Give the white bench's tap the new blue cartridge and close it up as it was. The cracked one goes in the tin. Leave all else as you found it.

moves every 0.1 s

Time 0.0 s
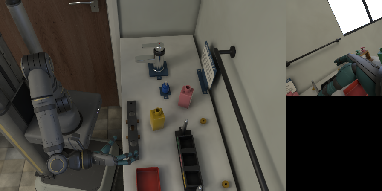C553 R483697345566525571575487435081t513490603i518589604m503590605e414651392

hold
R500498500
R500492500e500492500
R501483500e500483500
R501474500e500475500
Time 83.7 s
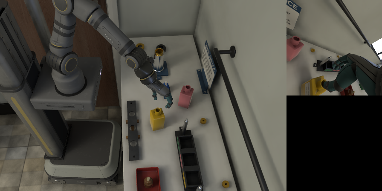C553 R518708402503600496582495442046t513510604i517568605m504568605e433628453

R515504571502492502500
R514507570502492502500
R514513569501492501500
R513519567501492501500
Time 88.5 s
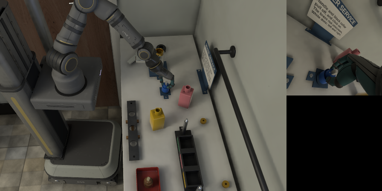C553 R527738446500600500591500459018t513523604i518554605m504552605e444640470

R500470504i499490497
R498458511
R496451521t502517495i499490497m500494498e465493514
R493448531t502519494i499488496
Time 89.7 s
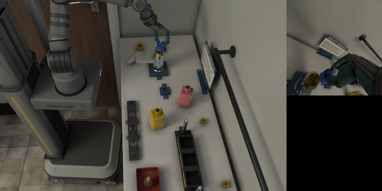C553 R519700480500600500591500459017t513523604i518554605m503552605e417640482

R497513512
R499511504
hold
hold
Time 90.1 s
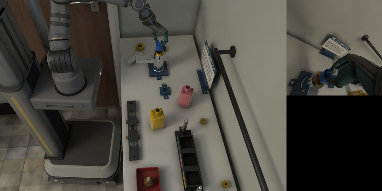C553 R519704483500600500591500459017t513523604i518554605m503552605e417641484

R501500499
hold
R501500499
R500503500498499498500
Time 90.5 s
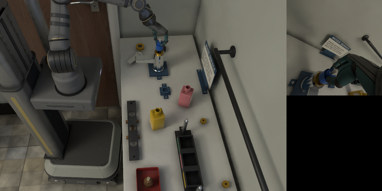C553 R519704483500600500591500459017t513523604i518554605m503552605e417642484

R499507500497499497500
R499510500
R500511500
R501512500
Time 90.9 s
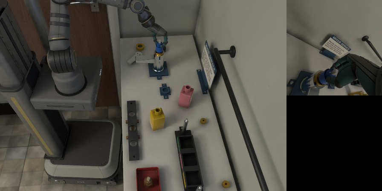C553 R518707484503600497591497459017t513523604i518554605m503552605e416643486

R501512499
R500512499
R500512498
hold
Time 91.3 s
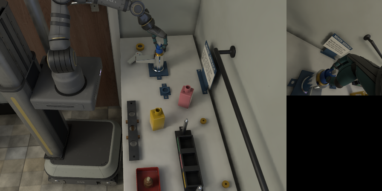C553 R519710484503600497591496459017t513523604i518554605m503552605e417644487

hold
hold
hold
R500509499
